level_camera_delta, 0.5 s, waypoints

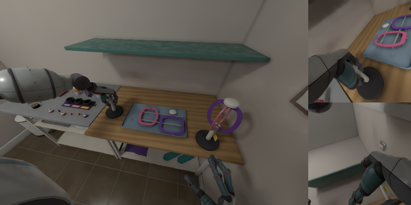R 180 472 127, -47 -8 88, 52 -83 20, 119, tips 21 -14 152, 30 130 154, 6 130 154. L -315 508 568, -1 100 1, -71 0 -71, 14, tips 21 -40 153, 34 -76 154, 9 -73 153. Base. Head 24 41. Camera 597, 0 66 75, 100 0 0

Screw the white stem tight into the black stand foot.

R500500500t500500500i500500500m500500500 L502499502499575500486t503479493i498511496m499507497 B500500500 E500500
